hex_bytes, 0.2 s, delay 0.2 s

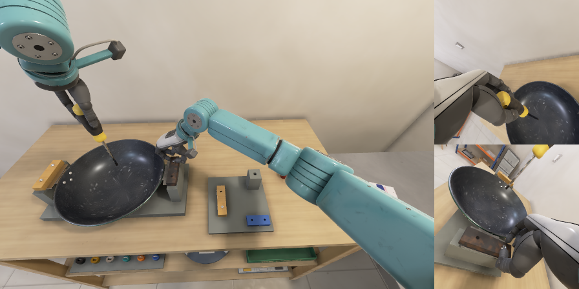R -141 452 365, 0 100 0, -96 0 28, 7, tips 18 31 107, 18 62 108, 6 43 74. L -291 243 320, 0 100 0, 81 0 -59, 23, tips 14 -26 124, 25 -64 126, 6 -63 126. Base. Head -3 46. Camera 576, 0 72 70, 100 0 0

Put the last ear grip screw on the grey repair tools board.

800800800800800800FFE8007E780180D7CB802800800800800800800800800800EB8800800800800800800800800800800800800800800
